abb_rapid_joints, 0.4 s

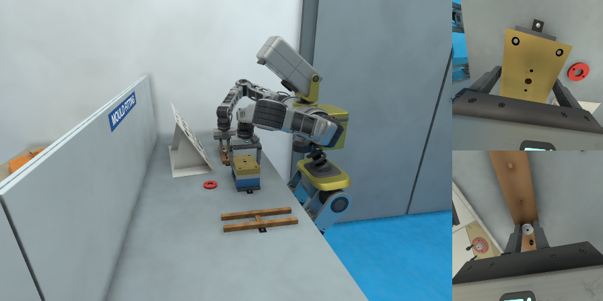R joints 114 57 -121 123 -85 74 -28, 362 -227 36, -1 1 -100, -100 0 1, 24. L joints 115 26 -106 124 -74 74 2, 313 57 89, 0 0 -100, 100 1 0, 104. Torso joints 358. Base. Camera 524 1054 568, -12 -92 -38, -99 14 -3
T_ROB_R: MoveAbsJ [113.8,57.3,-121.5,123.3,-84.9,73.8,-28.0], vmax, fine, tool0;
T_ROB_R: g_MoveTo 23.9;
T_ROB_L: MoveAbsJ [114.6,26.1,-106.3,123.5,-73.9,74.3,2.4], vmax, fine, tool0;
T_ROB_L: g_MoveTo 104.0;
Set_torso [357.8];
Set_base [0.0,0.0,0.0];

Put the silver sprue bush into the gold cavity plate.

T_ROB_R: MoveAbsJ [114.6,57.4,-120.9,123.4,-83.9,74.7,-28.2], vmax, fine, tool0;
T_ROB_R: g_MoveTo 0.0;
T_ROB_L: MoveAbsJ [120.3,30.1,-104.1,122.7,-66.9,78.1,4.4], vmax, fine, tool0;
Set_torso [356.9];
Set_base [-0.2,0.0,0.0];
